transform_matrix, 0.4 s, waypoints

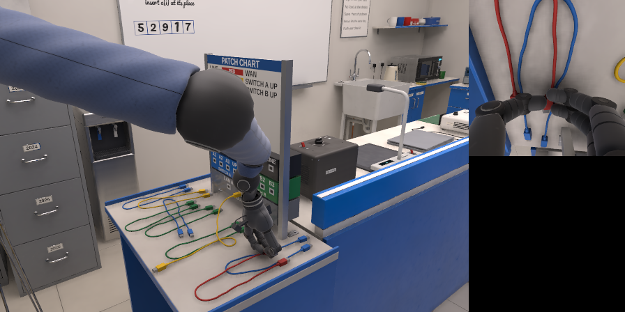R 791 -365 814, 22 -8 -97, 10 99 -6, 2, tips 0 -12 157, 15 8 156, -15 18 163. Base. Camera 182 -1051 1464, 55 76 -34, 80 -59 -2
matrix: -0.969 0.102 0.223 0.791 0.086 0.993 -0.078 -0.365 -0.230 -0.057 -0.972 0.814; gripper: 0.002; thumb: 0.000 -0.012 0.157; index: 0.015 0.008 0.156; middle: -0.015 0.018 0.163
base: 0.000 0.000 0.000

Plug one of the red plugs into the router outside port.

matrix: -0.970 0.102 0.219 0.790 0.087 0.993 -0.076 -0.364 -0.226 -0.055 -0.973 0.809; gripper: 0.000; thumb: 0.000 -0.003 0.152; index: 0.015 0.007 0.155; middle: -0.015 0.000 0.154
